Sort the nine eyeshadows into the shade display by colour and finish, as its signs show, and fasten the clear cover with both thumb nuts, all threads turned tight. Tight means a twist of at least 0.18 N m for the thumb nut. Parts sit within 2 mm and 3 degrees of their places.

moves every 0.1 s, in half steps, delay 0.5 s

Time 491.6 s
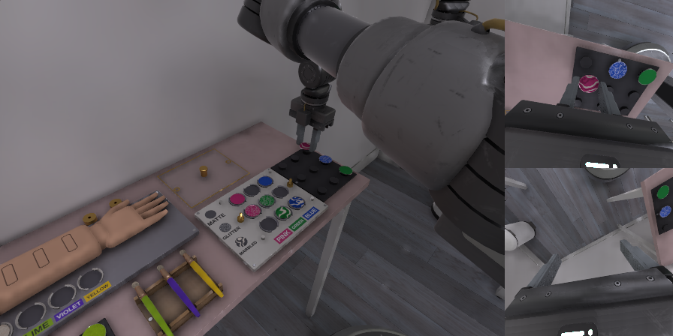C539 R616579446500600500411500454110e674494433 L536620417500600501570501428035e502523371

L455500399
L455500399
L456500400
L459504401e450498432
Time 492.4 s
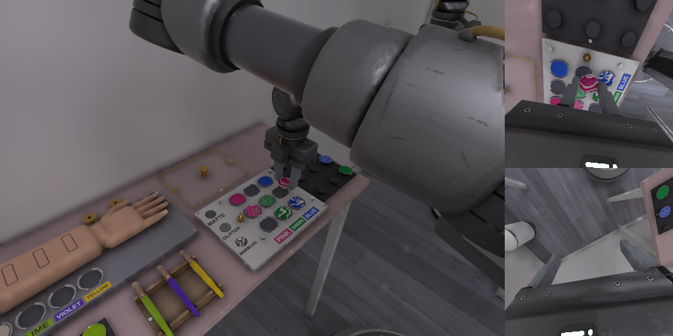C539 R616579446500600500411500454110e674494433 L519620375500600501570501428035e472522345

L497512495498500501500
hold
hold
hold
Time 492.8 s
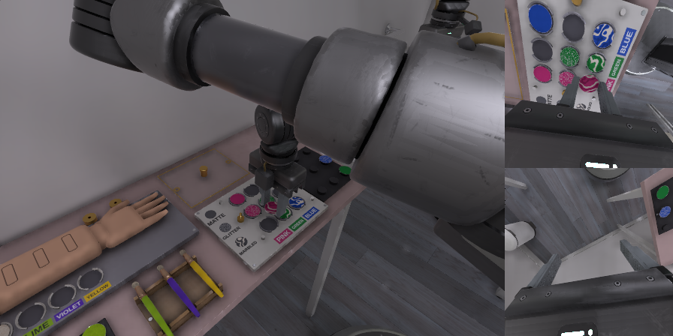C539 R616579446500600500411500454110e674494433 L511623359500600501570500428035e464524334

L500510500
L500520500
L499522498
L500516500
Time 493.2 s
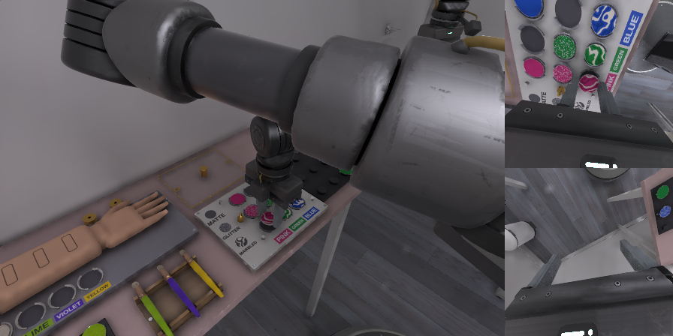C539 R616579446500600500411500454110e674494433 L511625357500600500570500428035e464526334

L500510500
hold
hold
hold
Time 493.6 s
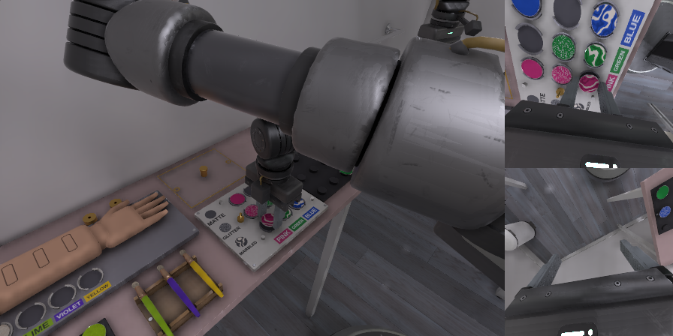C539 R616579446500600500411500454110e674494433 L511628357500600500570500428035e464528334

L500500500500500500508
hold
hold
hold
L503488501
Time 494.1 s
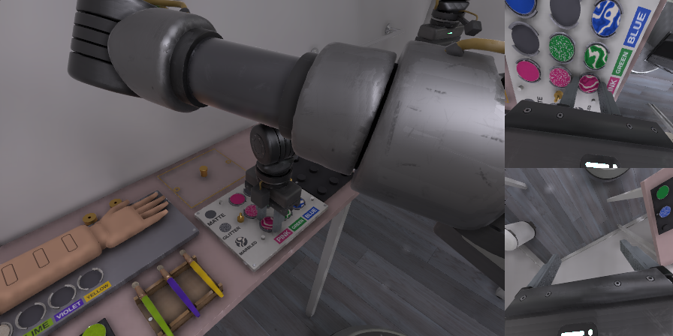C539 R616579446500600500411500454110e674494433 L511629357500600500570500428035e464529334

L507470503
L523456519
L547456544
L569468564e559472581
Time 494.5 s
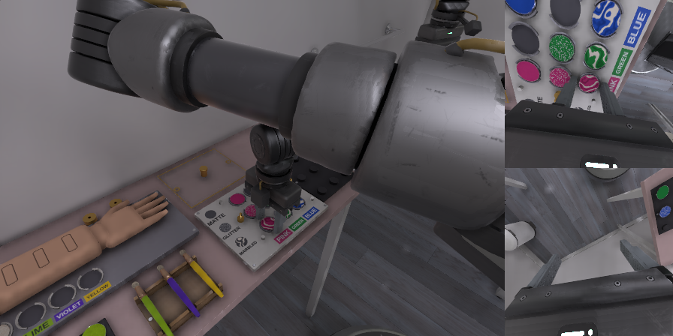C539 R616579446500600500411500454110e674494433 L511629357500600500570500428043e464529334

L582484574e572482592
L588496575e578492591
L588500575e584498585
L588500575
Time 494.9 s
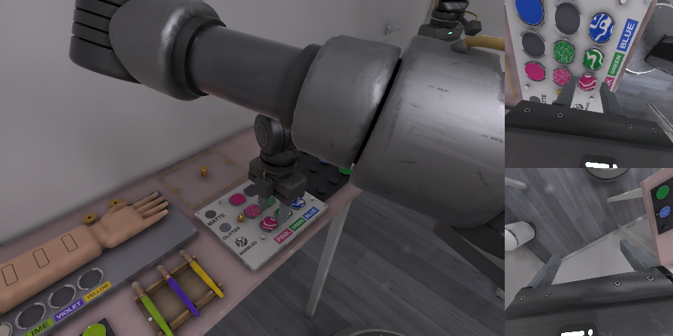C539 R616579446500600500411500454110e674494433 L515622361500600500570500428043e467524339

L589498577
L586500577
L587500578
L584502573
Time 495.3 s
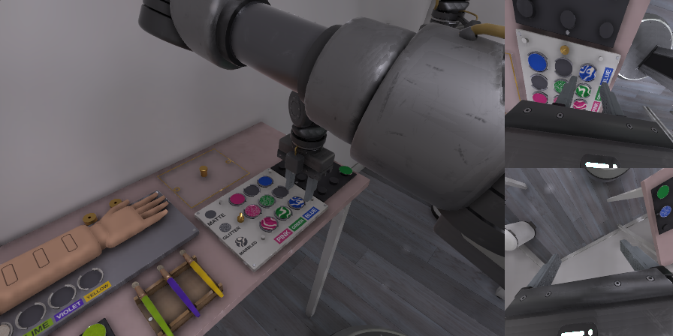C539 R616579446500600500411500454110e674494433 L532620376500600499570500428043e483522357

L580506571
L566512558
L544522539
L521522520
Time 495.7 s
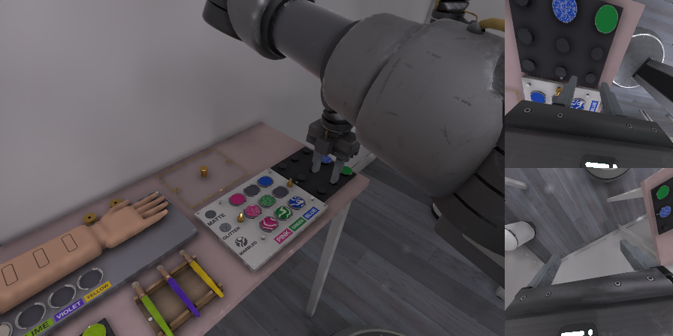C539 R616579446500600500411500454110e674494433 L550620392500600499570500428043e501523370

hold
L501502502
hold
hold
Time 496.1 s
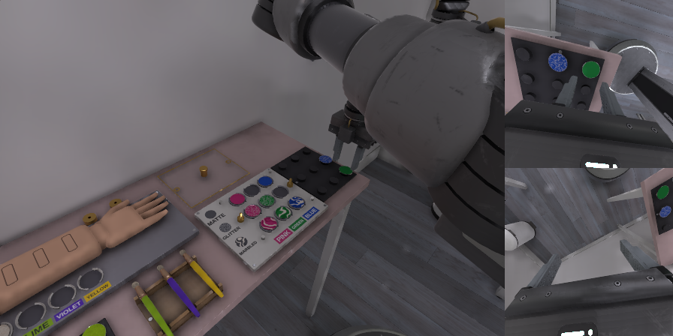C539 R616579446500600500411500454110e674494433 L564623404500600499570500428043e516526377

L500512500
L499522498
L499526498
L500520500
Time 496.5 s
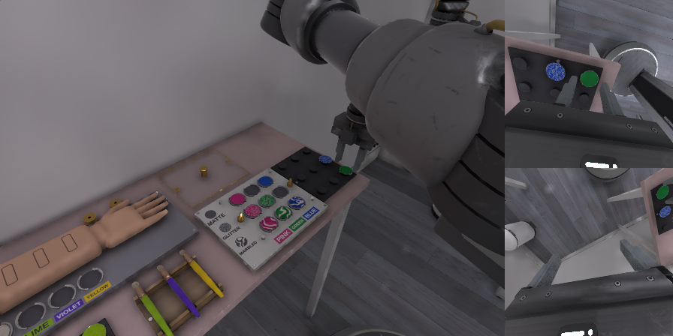C539 R616579446500600500411500454110e674494433 L564624405500600500570500428043e518527378

L500512500
hold
hold
hold
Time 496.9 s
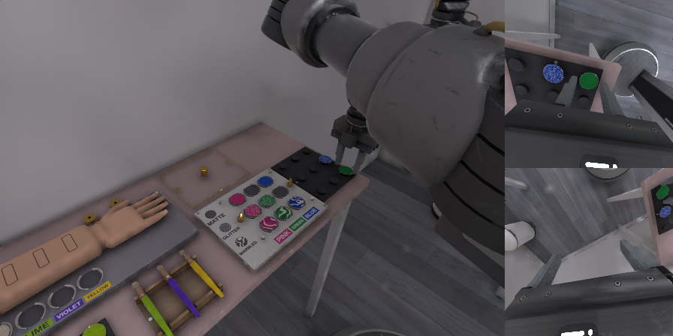C539 R616579446500600500411500454110e674494433 L564628405500600500570500428043e518530378

L500500500500500500490
hold
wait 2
L497490499
L493472497500500500497
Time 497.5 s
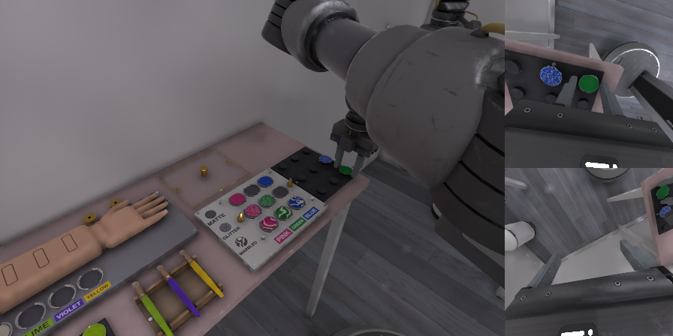C539 R616579446500600500411500454110e674494433 L564629405500600500570500428043e518531378

L473458490
L446456481
L418466473e424462467
L401482468
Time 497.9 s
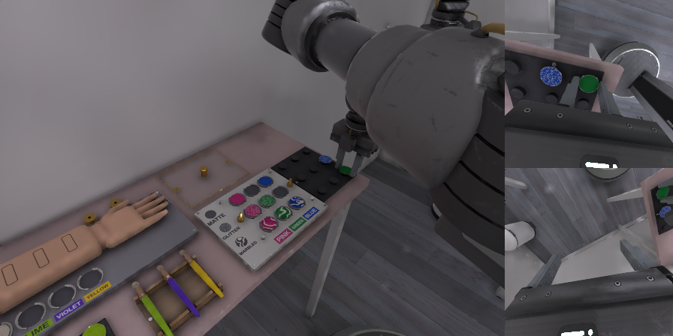C539 R616579446500600500411500454110e674494433 L564629405500600500570500428036e518531378

L393494466
L395500465
L398500466
L395500465500500500500
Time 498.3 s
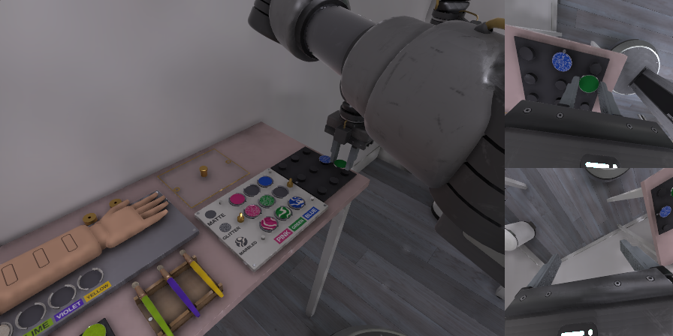C539 R616579446500600500411500454110e674494433 L555621401500600500570500428035e508524374

L395500465
L392500465
L399504468e440490436
L404510469e447498439
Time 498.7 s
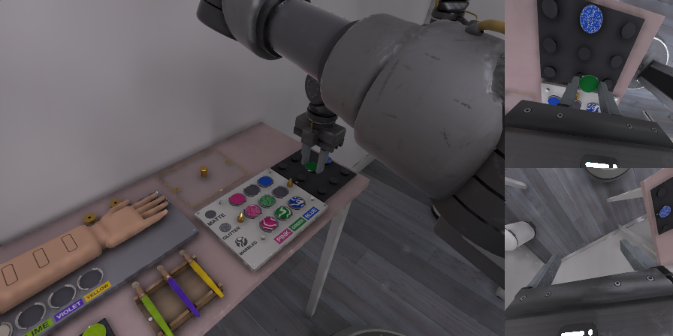C539 R616579446500600500411500454110e674494433 L534620395500600500570500428035e490522363

L424518476e458508450
L453526484e476516472
L476524491
L493512497
